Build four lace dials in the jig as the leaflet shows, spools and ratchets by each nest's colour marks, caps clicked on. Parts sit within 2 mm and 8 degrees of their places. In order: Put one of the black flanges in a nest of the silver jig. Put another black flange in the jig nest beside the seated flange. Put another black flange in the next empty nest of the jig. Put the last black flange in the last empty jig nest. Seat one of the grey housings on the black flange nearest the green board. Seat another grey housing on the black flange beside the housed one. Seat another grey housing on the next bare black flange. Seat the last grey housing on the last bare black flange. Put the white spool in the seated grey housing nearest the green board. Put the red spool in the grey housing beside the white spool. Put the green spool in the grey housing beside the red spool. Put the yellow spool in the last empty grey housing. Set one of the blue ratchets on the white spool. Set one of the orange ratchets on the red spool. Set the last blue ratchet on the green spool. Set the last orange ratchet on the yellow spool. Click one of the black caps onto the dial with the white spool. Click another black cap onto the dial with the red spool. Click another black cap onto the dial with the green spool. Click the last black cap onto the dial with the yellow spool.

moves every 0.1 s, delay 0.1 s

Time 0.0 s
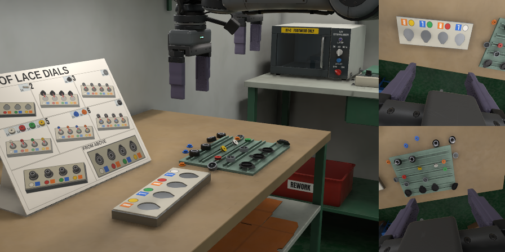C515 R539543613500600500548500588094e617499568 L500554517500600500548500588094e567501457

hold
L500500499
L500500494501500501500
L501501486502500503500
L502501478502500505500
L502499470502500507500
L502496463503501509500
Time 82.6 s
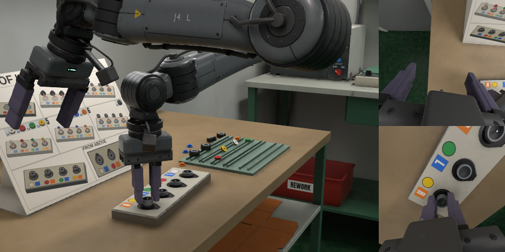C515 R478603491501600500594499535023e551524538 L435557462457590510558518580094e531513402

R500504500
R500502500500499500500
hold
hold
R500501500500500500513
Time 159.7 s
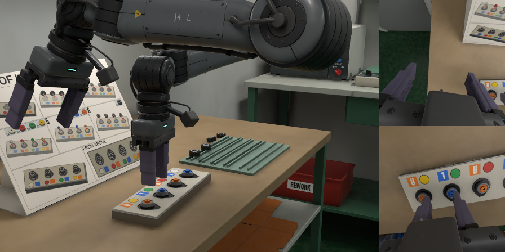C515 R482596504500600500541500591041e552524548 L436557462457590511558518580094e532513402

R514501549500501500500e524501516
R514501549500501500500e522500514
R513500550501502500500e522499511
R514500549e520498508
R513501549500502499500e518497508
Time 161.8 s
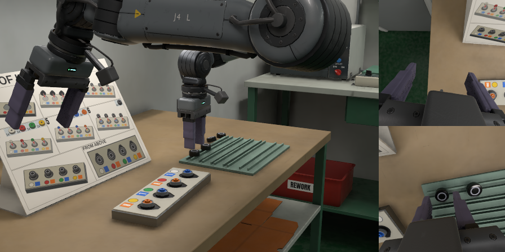C515 R502601582500600500548500587041e579520572 L436557462457590511558518580094e531513402

R501510499
R500511500
R500509501
R500506500
R500504500
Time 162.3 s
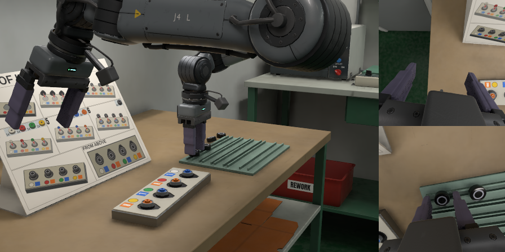C515 R502606581500600500548500588041e579519574 L435557462457590511558518580094e531513402

hold
hold
hold
R500500500500500500460
hold
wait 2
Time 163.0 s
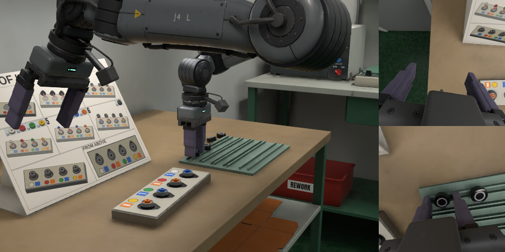C515 R502607581500600500548500588041e579519574 L436557462457590511558518580094e531513402

hold
hold
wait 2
R500494500
R500487498
R499480491
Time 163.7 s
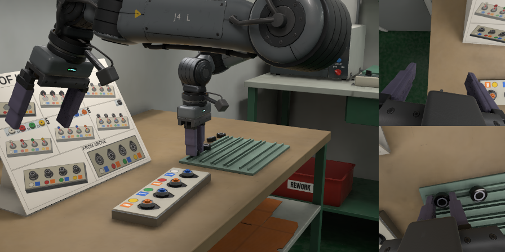C515 R502606581500600500548500588028e579519574 L436557462457590511558518580094e531513402

R498477482
R497483469
R496492457
R495498450
R495500450
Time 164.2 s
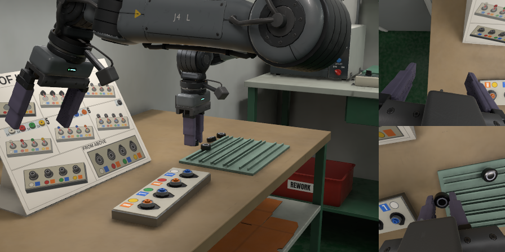C515 R501596568500600500548500588028e579522563 L435557462457590511558518580094e531513402

R495500451
R496500453
R496501459
R497502467
R498504480
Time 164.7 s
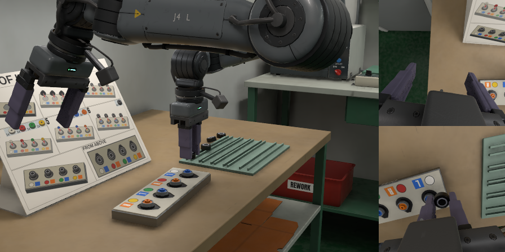C515 R499597542500600501548499588028e579523559 L436557462457590510558518580094e531513402

R499505491e495500508
R500503497e496500507
R500501498
R500501498
hold
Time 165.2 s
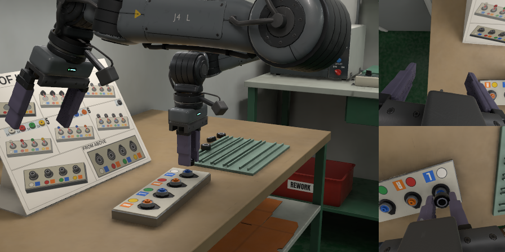C515 R498598536500600500548500588028e576523561 L436557462457590511558518580094e531513402

hold
hold
hold
R498503499503500506500
R498506499506500511500
R502508503505500509500
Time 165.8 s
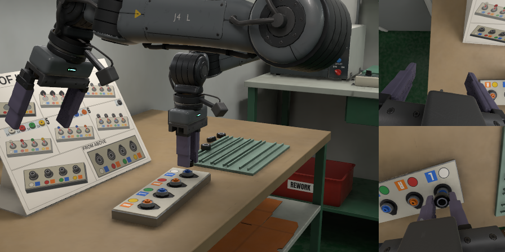C515 R498599534496600502548500588028e576522567 L435557462457590510558518580094e531513402

R502508501501500505500
R501506499500500502500
R500504501
R499502501
R498501500
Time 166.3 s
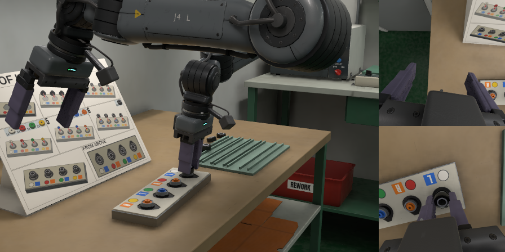C515 R498602535487599507548500588028e573518580 L436557462457590511558518580094e531513402

R498500500498500497500
R499501500496500493500
R499502500496500492500
R500502500496500493500
hold
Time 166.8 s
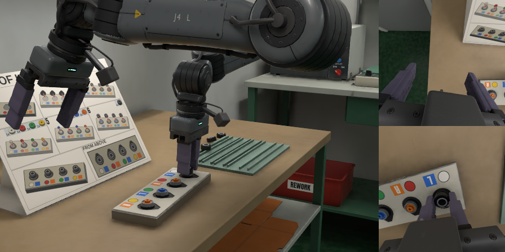C515 R498603535496600502548500588028e574521571 L436557462457590510558518580094e531513402

R501500500500500499500
R500500501
hold
hold
R501503500
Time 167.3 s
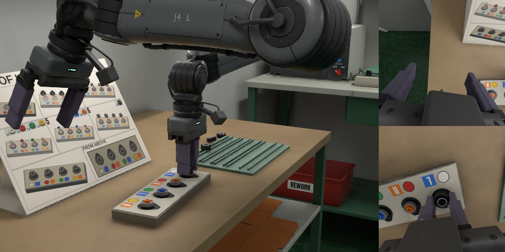C515 R498603535499600500548500588028e573522567 L435557462457590511558518580094e531513402

R501506500
R501506500
R501508500
hold
hold
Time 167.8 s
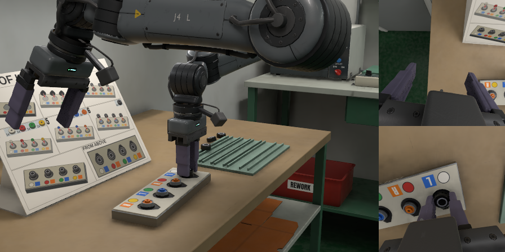C515 R498604535499600500548500588028e573522567 L436557462457590511558518580094e531513402

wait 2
R501504500
R501501500
R501497500
R501494500
R500494500
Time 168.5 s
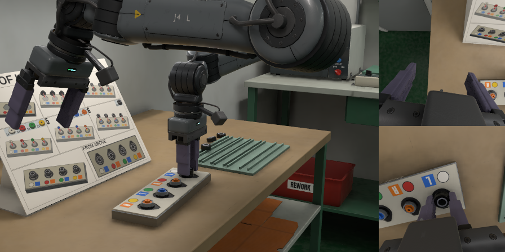C515 R498603535499600500548500588028e574522567 L436557462457590511558518580094e531513402

R500496500
hold
R500500500
hold
hold
R500503500
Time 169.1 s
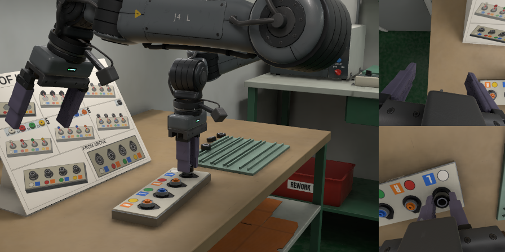C515 R498602536499600500548500588028e574523566 L435557462457590511558518580094e531513402

R500506500
R500506500
R500504500
hold
hold
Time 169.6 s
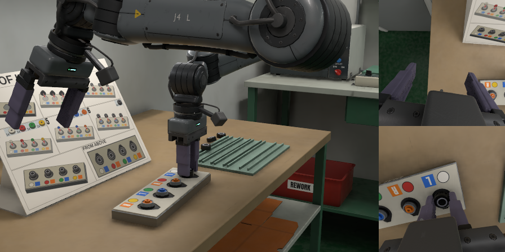C515 R498604535499600500548500588028e573522567 L436557462457590511558518580094e531513402

R500501500500500500513
hold
hold
hold
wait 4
R500493500
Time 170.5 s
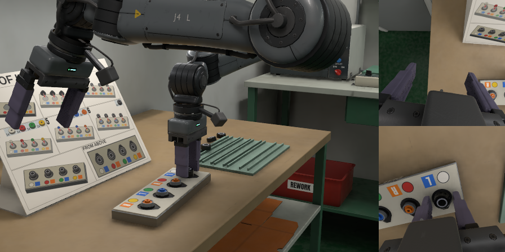C515 R498604535499600500548500588041e573522567 L436557462457590511558518580094e531513402

R501486503
R503483512e508502488
R506483526e510501487
R508490539e511499493
R511497547500500499500e509497503
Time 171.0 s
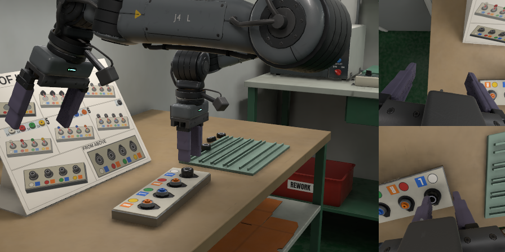C515 R499596544499600500548500588041e578523563 L435557462457590511558518580094e532513402

R511500552
R511500552
R511500551
R511501551
R511500551
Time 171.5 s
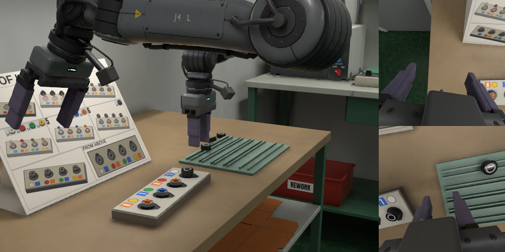C515 R505596572500600500548500588041e582521568 L436557462457590511558518580094e531513402

R511500549
R509504543499500500500
R507508533
R504510519
R502510507
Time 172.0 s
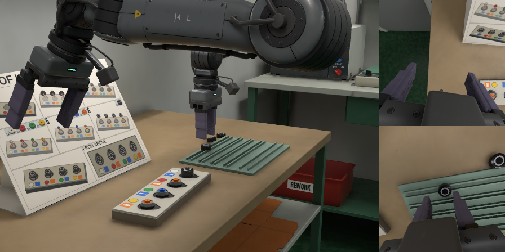C515 R510599595500600499548501588041e583516580 L436557462457590511558518580094e531513402

R500506501
R500503500
hold
hold
hold
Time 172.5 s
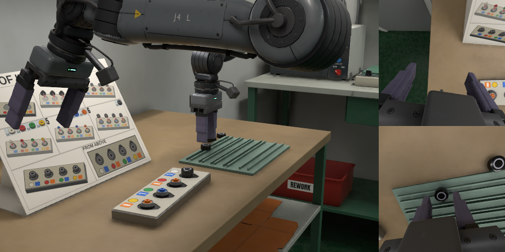C515 R510601596500600499548501588041e583516581 L436557462457590511558518580094e531513402

hold
R499505500
R499510500
R500511499
R500509500
R500506500
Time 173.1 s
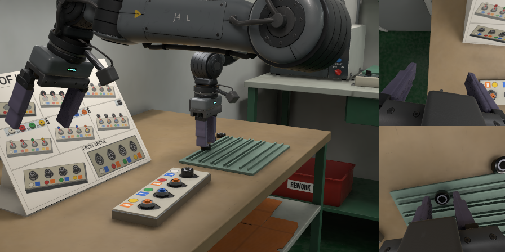C515 R510605596500600499548501588041e583516581 L435557462457590510558518580094e531513402

R500504500
hold
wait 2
R500500500500500500460
hold
hold
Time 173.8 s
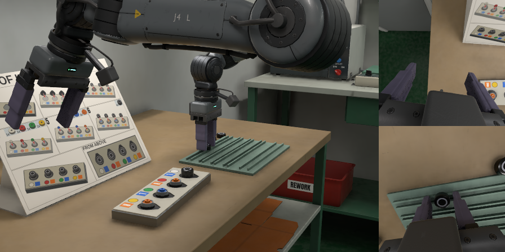C515 R510607596500600499548501588041e583516581 L436557462457590511558518580094e531513402

hold
hold
hold
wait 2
R500493500
R499485498
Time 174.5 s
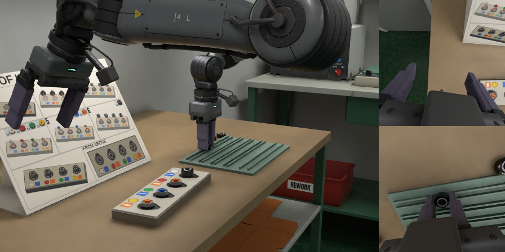C515 R510606596500600499548501588028e583516581 L436557462457590511558518580094e531513402

R497478489
R494476477
R490485463
R487494452
R486499446
